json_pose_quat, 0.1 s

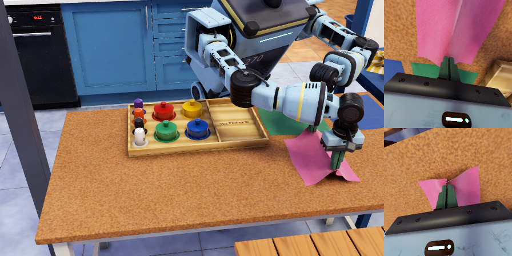R 652 -169 64, 1 0 -100, -47 -88 0, 2. L 474 -75 66, 1 -1 -100, -48 -88 0, 2. Base. Camera 1172 -1055 838, -69 46 -57, 55 83 0
{"right": {"position": [0.652, -0.169, 0.064], "rotation": [0.002, -0.970, 0.242, -0.003], "gripper": 0.002}, "left": {"position": [0.474, -0.075, 0.066], "rotation": [0.002, 0.969, -0.249, 0.005], "gripper": 0.002}, "base": [0.000, 0.000, 0.000]}

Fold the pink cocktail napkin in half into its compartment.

{"right": {"position": [0.652, -0.169, 0.086], "rotation": [0.000, -0.970, 0.245, -0.002], "gripper": 0.003}, "left": {"position": [0.474, -0.075, 0.087], "rotation": [0.001, 0.969, -0.248, 0.003], "gripper": 0.003}}
